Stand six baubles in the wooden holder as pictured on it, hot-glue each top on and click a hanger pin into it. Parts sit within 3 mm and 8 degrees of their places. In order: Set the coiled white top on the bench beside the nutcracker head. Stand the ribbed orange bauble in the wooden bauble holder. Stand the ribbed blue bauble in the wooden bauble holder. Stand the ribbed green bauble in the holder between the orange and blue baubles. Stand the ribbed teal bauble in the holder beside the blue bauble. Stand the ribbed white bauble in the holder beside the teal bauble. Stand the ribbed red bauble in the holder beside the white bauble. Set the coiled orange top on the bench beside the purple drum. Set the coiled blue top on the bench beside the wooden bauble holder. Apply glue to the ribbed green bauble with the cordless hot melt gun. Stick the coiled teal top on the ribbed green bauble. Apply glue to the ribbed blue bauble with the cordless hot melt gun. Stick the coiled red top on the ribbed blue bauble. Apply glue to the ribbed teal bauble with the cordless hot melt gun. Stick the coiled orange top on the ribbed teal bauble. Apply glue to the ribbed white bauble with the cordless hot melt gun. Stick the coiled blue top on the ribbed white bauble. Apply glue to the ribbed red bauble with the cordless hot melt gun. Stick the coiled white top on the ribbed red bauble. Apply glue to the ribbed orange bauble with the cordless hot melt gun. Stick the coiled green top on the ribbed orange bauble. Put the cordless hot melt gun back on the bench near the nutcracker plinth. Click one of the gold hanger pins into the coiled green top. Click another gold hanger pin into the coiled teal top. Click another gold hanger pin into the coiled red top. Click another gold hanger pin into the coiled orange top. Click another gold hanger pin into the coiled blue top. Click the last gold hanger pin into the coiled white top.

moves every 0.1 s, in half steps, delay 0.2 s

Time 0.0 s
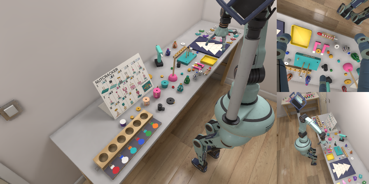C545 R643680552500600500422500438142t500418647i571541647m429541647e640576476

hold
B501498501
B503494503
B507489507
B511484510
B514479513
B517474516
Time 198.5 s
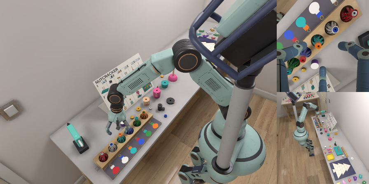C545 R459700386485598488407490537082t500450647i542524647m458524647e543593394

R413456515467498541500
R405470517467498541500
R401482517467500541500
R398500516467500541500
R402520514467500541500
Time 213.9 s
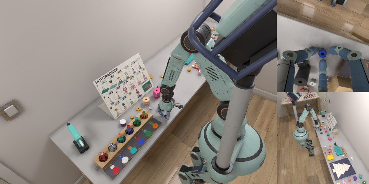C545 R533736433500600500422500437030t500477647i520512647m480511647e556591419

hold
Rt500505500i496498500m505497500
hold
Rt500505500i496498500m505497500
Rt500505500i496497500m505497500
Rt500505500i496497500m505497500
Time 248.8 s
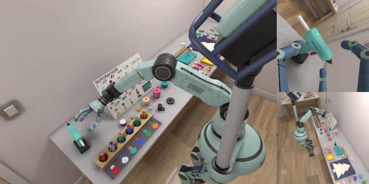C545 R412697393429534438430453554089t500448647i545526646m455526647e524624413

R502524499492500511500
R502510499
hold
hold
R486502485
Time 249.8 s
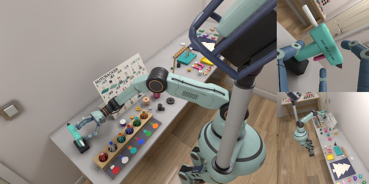C545 R407708388426514435437450560089t500448647i545526646m455526647e517642413

R488500490
hold
hold
hold
Rt500505500i495497500m504497500
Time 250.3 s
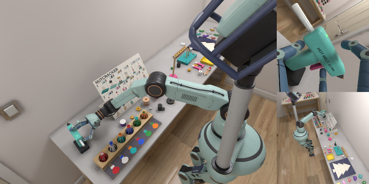C545 R402708384426514435437450560089t500448647i545526646m455526647e516646410

hold
Rt500505500m504497500
Rt500505500i496497500m504498500
Rt500505500i496497500m504498500
Rt500505500i496498500m504498500
Rt500505500i496498500m504498500
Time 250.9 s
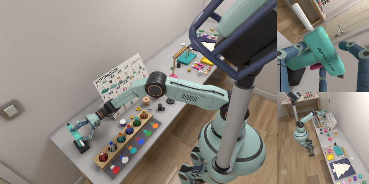C545 R402708384426514435438450560078t500453647i540523646m459523647e516646410

Rt500505500i496498500m504498500
Rt500506500i496498500m505497500
Rt500501500i496498500m500500499
Ri496498500
Ri496498500
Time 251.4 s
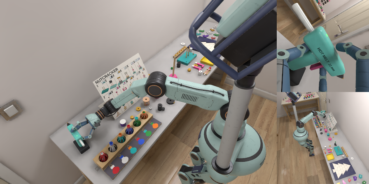C545 R402708384426514435438450560066t500460647i535520646m463521647e516646410

Ri496498500
Rt500505499i497498499m504497500
Rt500508498i493496498m509495499
Rt500510497i491495497m511494498
Rt500509498
Ri491494497m508495498
Rm507495499
hold
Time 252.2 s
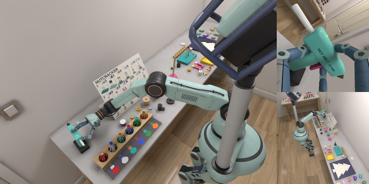C545 R402708383426514435438450560060t500462646i531518646m465521646e516646410

hold
R500472500497500499500
R501444497493500495500
R509422491481500485500t500506499i496495499
R521414485469500475500i497496499m508497498
R540422473463500472500
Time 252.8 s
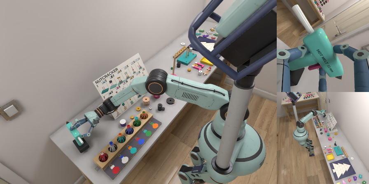C545 R402701383426514434436455562058t500463646i528517645m464520646e517642410

R554438461462502470500
R565460451462502470500
R572474448462500470500
R576490446461500468500m506495499
R576496443461500468500
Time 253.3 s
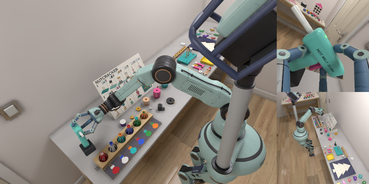C545 R416685374428511431431497572059t500462647i530517646m465521646e524621406

R576502443461500468500
R576504443462500470500
R577506445461500468500
R572512448462498470500
R554526461466500473500
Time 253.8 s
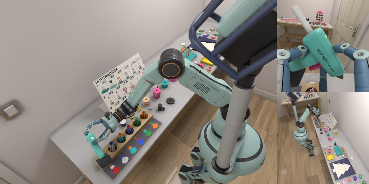C545 R436685359430507429437542566059t500463647i530517646m466521646e530609401

R534540474470500477500
R516542487482498487500i494496499m505493499
R504538495
R500520500
R501506502499500498500
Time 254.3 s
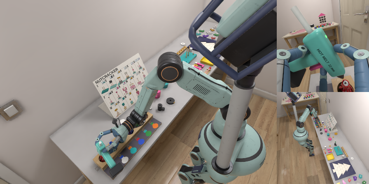C545 R447693351431504427448567553058t500463647i530517646m466521646e528611398

hold
hold
Rt500507498i491495497m507491498
Rt500514496i484490494m515486495
Rt500519494i478486490m521483492
Ri478486490
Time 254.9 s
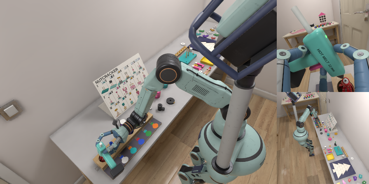C545 R447695351431504427448568553058t500463647i530517646m466521646e526613398

Ri478485490m518488493
Rt500517494i478484490m516490494
Rt500515495i482485492m514492495
R500496500t500511496i487487494m509495497
R500490500t500508498i490489496m506497499
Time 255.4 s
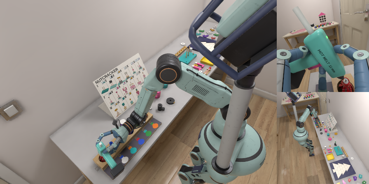C545 R447695351431504427448567553052t500466646i528518646m470516645e527613398

R498470501502500504500t500507498i492490497m504498499
R490454507508500507500t500506498i493492497m504497499
R468452525519500515500t500505499i493493498m503495499
R445464542530500523500t500505499i494494498m503495499
R430480552534500527500t500505499i494495498m503495499
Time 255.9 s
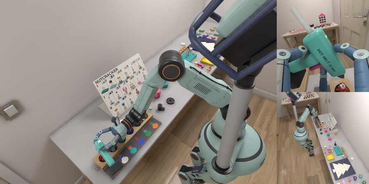C545 R445688352431504428445562556057t500464646i530516646m468520646e529609398

R423490555538500530500t500505499m503495499
R424498557538502530500i495496498m503495499
R424500557537502528500t500505499m503495499
R425504556537502528500m503495499
R425508556538502530500t500505499i496497499
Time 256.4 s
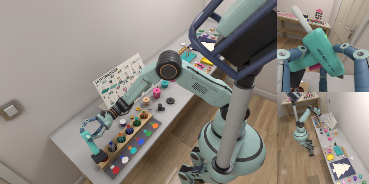C545 R425684366429510430433523571058t500463647i530516646m466521646e528612403

R427518555538500530500
R430528552537500528500t500505499i497497499
R446548539535502529500
R464568527535502529500
R484574513532502527500
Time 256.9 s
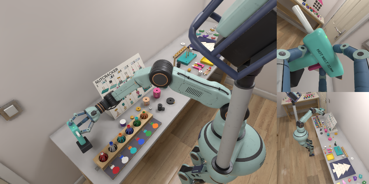C545 R405690381426514434433479571059t500462647i529516646m464520646e521627408

R496566502526502520500
R502552499514502511500
R502538499
R502518499500500500500i498498500m506498499
R502510499
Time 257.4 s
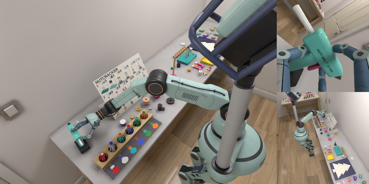C545 R402707383423514438440452563059t500462647i529516645m464519646e516642409

Rm503494499
hold
R500506500502500499500t500504499i496499499m502495499
R500504500t500501500i499500500m501498500
R499502498t500499500i501500500m499501500
R499500498t500497500i503501500m497502500
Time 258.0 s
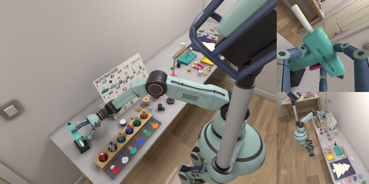C545 R402708383423514438440451563059t500462647i531516646m465521646e516643409

R500502500t500495500i505502500m496502500
R503502501t500485499i514509500m487506500
Rt500487500i512509501m489505501
R501498502t500492500m495501500
Rm500499500
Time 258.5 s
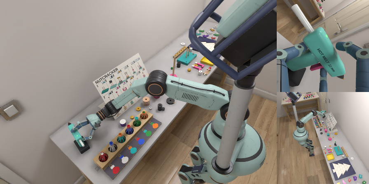C545 R402708383423515438440451563073t500455647i537519646m460525646e516643409

hold
hold
R522504516
R541508533
R550506540
R542502535
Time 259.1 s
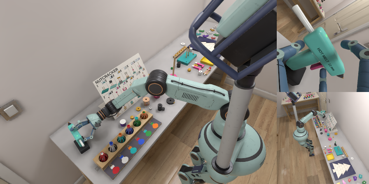C545 R404708385423515438440451563089t500447647i546526647m455527646e517642410

R526500520
hold
hold
hold
R513472509510492497500t500506500i495498500m505497500
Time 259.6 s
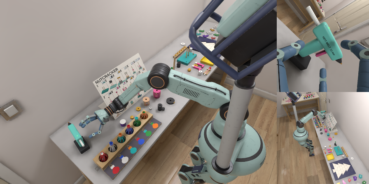C545 R413709392423515438440451563089t500447647i546526647m455527646e519637415

R531446520521484496500t500512500i490495500m510494500
R560442539530476494500t500512500i490495500m510494500
R586456555537472493500t500512500i490494500m510494500
R600472564538470492500t500512500i489494500m510494500
R605482565540468491500t500512500i489494500m510494500
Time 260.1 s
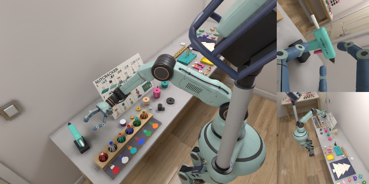C545 R422700398432528432431444546068t500459647i537521647m463521647e525626418

R606492567540468491500t500512500i489494500m510494500
R609496568542466490500t500506500i495497500m509495500
R610498565542466490500t500505500i495497500m504497500
R610498565542468490500t500501500i498499499m501499500
R611498567542468490500t500505498i493496497m504498498
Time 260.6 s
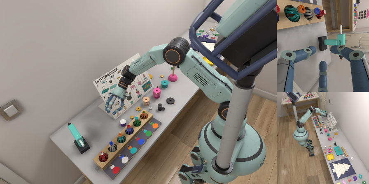C545 R448697414452555432421439506038t500474647i524514647m476514647e539609424

R608498566542466490500t500501500i499499500m501500500
R607500564542466490500t500504499i496497499m504498499
R606506563542468490500t500504499i495497498m506497498
R609516564542468490500t500499501i501501501m500500501
R606530563542468490500t500497501m498501501
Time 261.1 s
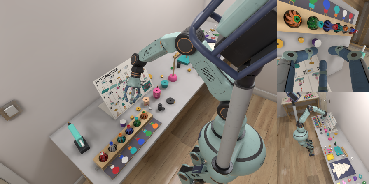C545 R478697433475582448422451461030t500478646i520511646m480512646e552596424

R595552555542468490500
R579574545542468490500
R553590529540470491500
R527596513536474491500
R511584503528480493500
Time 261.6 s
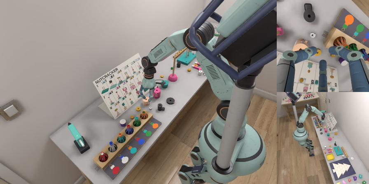C545 R505709449493597478435479427031t500477647i520512647m480512646e560590422

R502562499521486496500
R499532498513492498500
hold
hold
hold
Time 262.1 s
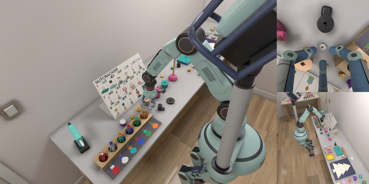C545 R508727451500600500448500414031t500477647i521512647m480512646e552595422

R502526499
R502548499
R500550500
R500534500
R502518499
